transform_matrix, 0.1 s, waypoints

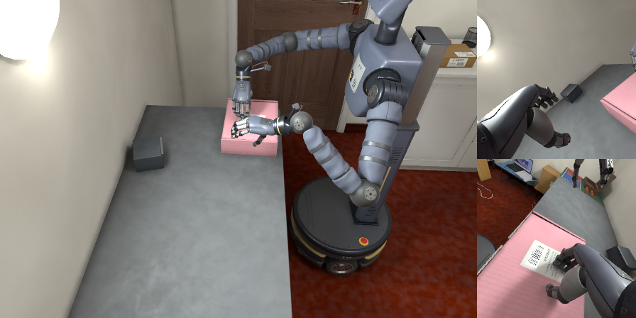R 536 -19 898, -13 -8 -99, 13 99 -9, 40, tips 15 20 124, 21 74 125, 3 75 125, -13 75 121, -28 77 109. L 537 276 1007, 49 -10 -87, -85 17 -50, 69, tips 15 -4 124, 21 -89 125, 4 -89 125, -13 -89 122, -27 -92 108. Base. Camera 518 1270 1879, 3 -71 -70, -100 -5 1
right matrix: -0.983 0.134 -0.129 0.536 0.145 0.987 -0.076 -0.019 0.117 -0.094 -0.989 0.898; gripper: 0.040; thumb: 0.015 0.020 0.124; index: 0.021 0.074 0.125; middle: 0.003 0.075 0.125; ring: -0.013 0.075 0.121; little: -0.028 0.077 0.109
left matrix: -0.193 -0.851 0.489 0.537 -0.981 0.166 -0.099 0.276 0.003 -0.499 -0.867 1.007; gripper: 0.069; thumb: 0.015 -0.004 0.124; index: 0.021 -0.089 0.125; middle: 0.004 -0.089 0.125; ring: -0.013 -0.089 0.122; little: -0.027 -0.092 0.108
base: 0.000 0.000 0.000

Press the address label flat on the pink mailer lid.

right matrix: -0.979 0.131 -0.154 0.530 0.147 0.984 -0.100 -0.017 0.139 -0.121 -0.983 0.891; gripper: 0.047; thumb: 0.015 0.021 0.124; middle: 0.003 0.090 0.128; ring: -0.012 0.076 0.122; little: -0.027 0.076 0.109
left matrix: -0.183 -0.858 0.480 0.538 -0.983 0.157 -0.095 0.276 0.006 -0.490 -0.872 1.006; thumb: 0.015 -0.005 0.124; middle: 0.004 -0.088 0.125; ring: -0.013 -0.088 0.122; little: -0.028 -0.091 0.108
